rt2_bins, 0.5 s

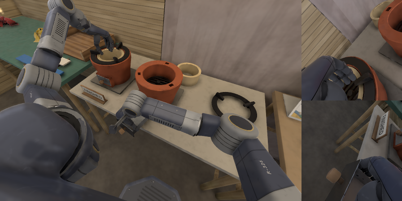R 308 272 63, 6 -20 -98, 14 97 -19, 86, tips 15 -2 125, 21 98 125, 4 98 126, -12 97 122, -28 95 107. L 539 550 266, -1 0 -100, -95 31 1, 38, tips 15 -20 124, 21 -73 125, 4 -73 125, -12 -73 122, -27 -76 109. Base. Camera 101 40 601, 56 30 -77, 47 -88 0

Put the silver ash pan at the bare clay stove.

0 135 126 129 136 118 134 66 128 128 128 128 128 128 128 128 128 128 128 128 128 128 128 128 128 128 128 128 128 154 128 128 128 128 128 128 128 128 128 128 128 128 128 128 128 128 128 128
